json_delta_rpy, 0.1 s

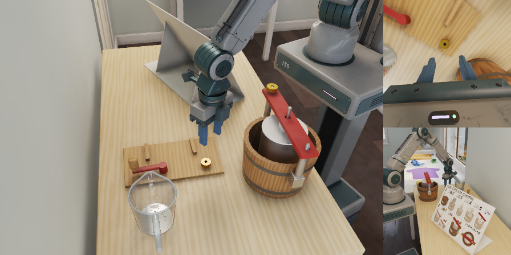R 575 105 130, -1 -1 -100, -95 -32 1, 46. Base. Camera 927 646 724, -36 -66 -66, -88 48 0

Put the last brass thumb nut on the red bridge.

{"arm": {"position": {"x": 1.1, "y": -0.8, "z": -10.9}, "rotation": {"roll": -0.2, "pitch": 0.0, "yaw": 0.9}}}
